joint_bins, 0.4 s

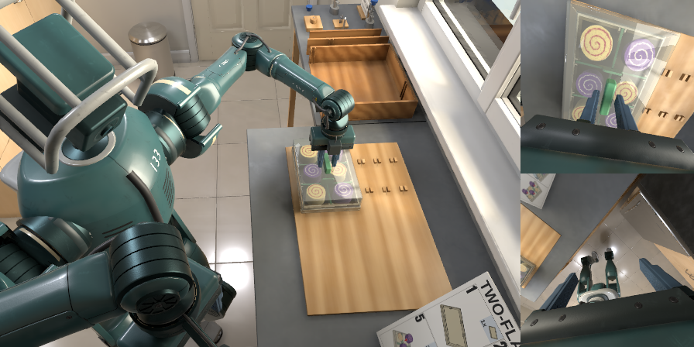R joints 152 35 -119 95 -42 99 -129, 379 -173 422, 0 0 -100, 0 -100 0, 110. L joints 118 101 -123 113 -96 87 -41, 314 480 87, 0 -1 -100, 82 57 0, 28. Torso joints 426. Base. Camera 541 -261 947, -33 55 -77, 86 52 0

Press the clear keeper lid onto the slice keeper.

128 128 128 128 128 128 128 255 133 129 151 132 138 155 129 65 128 128 128 128
